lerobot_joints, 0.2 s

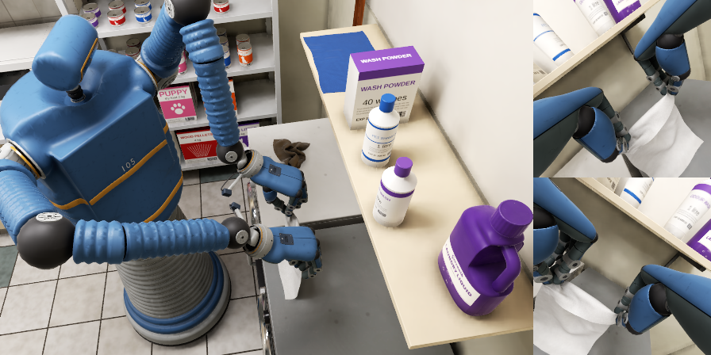R joints 111 11 53 87 81 20 -136, 765 103 1124, 10 10 -99, 70 70 14, 0, tips 25 64 198, 37 85 201, 8 77 198, -22 81 194. L joints 144 -5 15 126 65 40 -29, 626 240 1124, 10 10 -99, -87 -48 -13, 0, tips 24 -58 197, 37 -72 197, 7 -77 198, -22 -81 193. Torso joints 437. Camera 1086 -393 2253, -42 48 -77, 80 60 -5
{"right_j1.pos": 111.4, "right_j2.pos": 11.4, "right_j3.pos": 52.7, "right_j4.pos": 86.5, "right_j5.pos": 81.4, "right_j6.pos": 20.5, "right_j7.pos": -135.5, "right_grip.pos": 0, "right_thumb_x.pos": 24.6, "right_thumb_y.pos": 63.7, "right_thumb_z.pos": 197.6, "right_index_x.pos": 37.4, "right_index_y.pos": 84.7, "right_index_z.pos": 201.2, "right_middle_x.pos": 7.9, "right_middle_y.pos": 76.5, "right_middle_z.pos": 198.0, "right_ring_x.pos": -22.1, "right_ring_y.pos": 80.6, "right_ring_z.pos": 193.8, "left_j1.pos": 143.5, "left_j2.pos": -4.6, "left_j3.pos": 15.5, "left_j4.pos": 126.3, "left_j5.pos": 64.9, "left_j6.pos": 39.6, "left_j7.pos": -28.8, "left_grip.pos": 0, "left_thumb_x.pos": 23.7, "left_thumb_y.pos": -57.7, "left_thumb_z.pos": 196.7, "left_index_x.pos": 37.2, "left_index_y.pos": -72.2, "left_index_z.pos": 197.0, "left_middle_x.pos": 7.5, "left_middle_y.pos": -77.3, "left_middle_z.pos": 198.1, "left_ring_x.pos": -21.7, "left_ring_y.pos": -80.8, "left_ring_z.pos": 193.3, "t1.pos": 436.7}

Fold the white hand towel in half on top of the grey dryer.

{"right_j1.pos": 104.7, "right_j2.pos": 7.1, "right_j3.pos": 52.6, "right_j4.pos": 78.2, "right_j5.pos": 74.1, "right_j6.pos": 17.1, "right_j7.pos": -131.4, "right_grip.pos": 0, "right_thumb_x.pos": 28.8, "right_thumb_y.pos": 87.3, "right_thumb_z.pos": 188.9, "right_index_x.pos": 36.4, "right_index_y.pos": 65.8, "right_index_z.pos": 194.0, "right_middle_x.pos": 7.5, "right_middle_y.pos": 74.1, "right_middle_z.pos": 196.1, "right_ring_x.pos": -22.1, "right_ring_y.pos": 80.5, "right_ring_z.pos": 193.8, "left_j1.pos": 135.2, "left_j2.pos": -3.5, "left_j3.pos": 11.7, "left_j4.pos": 122.4, "left_j5.pos": 55.1, "left_j6.pos": 43.1, "left_j7.pos": -22.3, "left_grip.pos": 0, "left_thumb_x.pos": 29.0, "left_thumb_y.pos": -77.9, "left_thumb_z.pos": 190.3, "left_index_x.pos": 36.4, "left_index_y.pos": -65.9, "left_index_z.pos": 194.1, "left_middle_x.pos": 8.1, "left_middle_y.pos": -73.7, "left_middle_z.pos": 196.6, "left_ring_x.pos": -21.7, "left_ring_y.pos": -80.8, "left_ring_z.pos": 193.3, "t1.pos": 436.6}
